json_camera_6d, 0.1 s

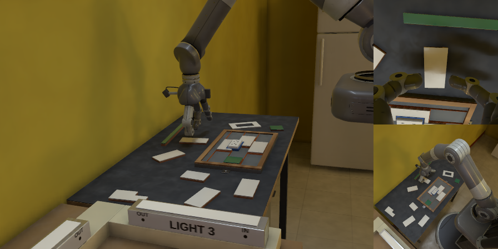R 24 23 1380, 6 95 30, 27 -31 91, 44, tips 0 -35 158, 30 124 157, 0 32 160, -30 125 157. Base. Camera 462, -5 -96 -29
{"arm": {"position": [0.024, 0.023, 1.380], "rotation": [-0.961, -0.031, 0.274, 0.270, -0.307, 0.912], "gripper": 0.044, "thumb": [0.000, -0.035, 0.158], "index": [0.030, 0.124, 0.157], "middle": [0.000, 0.032, 0.160], "ring": [-0.030, 0.125, 0.157]}, "base": [0.000, 0.000, 0.000]}

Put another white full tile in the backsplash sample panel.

{"arm": {"position": [0.024, 0.024, 1.381], "rotation": [-0.965, -0.036, 0.260, 0.258, -0.303, 0.917], "gripper": 0.044, "thumb": [0.000, -0.035, 0.158], "index": [0.030, 0.124, 0.158], "middle": [0.000, 0.032, 0.160], "ring": [-0.030, 0.125, 0.157]}, "base": [0.000, 0.000, 0.000]}
